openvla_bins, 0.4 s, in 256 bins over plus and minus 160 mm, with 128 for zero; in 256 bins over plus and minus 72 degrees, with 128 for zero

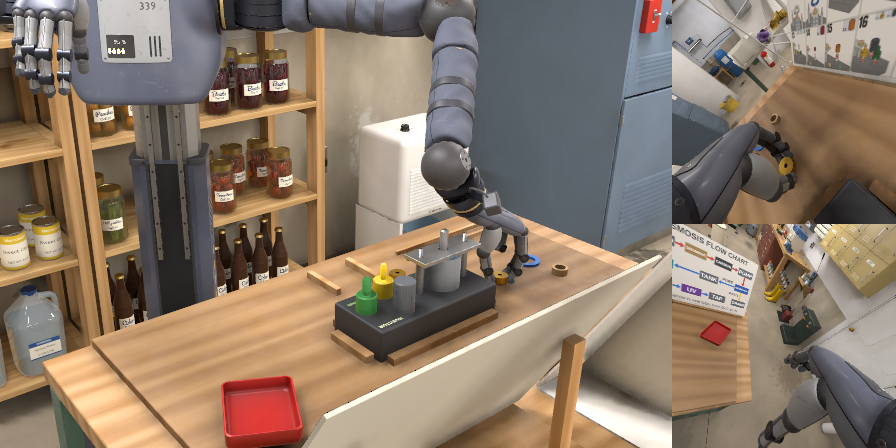R -340 -192 996, 0 92 40, 4 40 -92, 96, tips 15 -12 123, 21 106 124, 4 106 125, -13 107 122, -28 104 102. L 265 82 1252, 0 92 40, -92 15 -35, 17, tips 15 -30 124, 24 -62 125, 7 -63 125, -10 -43 56, -22 -42 51. Base. Camera 1445, 0 -92 -40

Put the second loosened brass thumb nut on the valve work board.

128 128 128 128 128 128 255 128 128 128 128 128 128 128 128 128 128 128 128 128 128 128 128 131 129 128 128 128 7 128 130 129 128 127 128 127 127 128 128 128 128 128 128 128 128 128 128
